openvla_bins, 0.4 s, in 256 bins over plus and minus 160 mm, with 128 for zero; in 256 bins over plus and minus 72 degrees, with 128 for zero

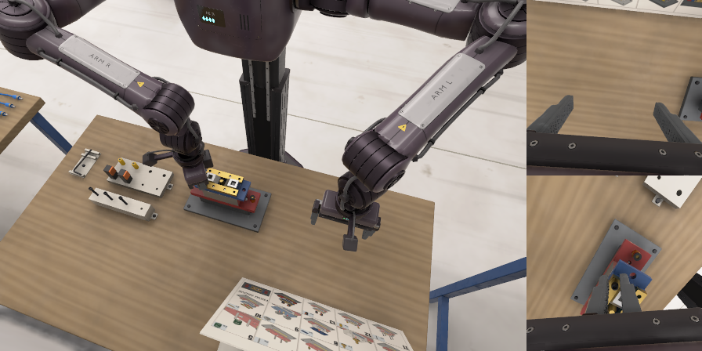R -165 17 808, 2 49 87, -30 -83 47, 15. L 179 119 714, 3 49 87, -95 -25 17, 110. Base. Camera 857, -3 -49 -87

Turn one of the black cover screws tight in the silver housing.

128 129 128 128 118 110 55 128 128 128 128 128 128 255 128 128 128
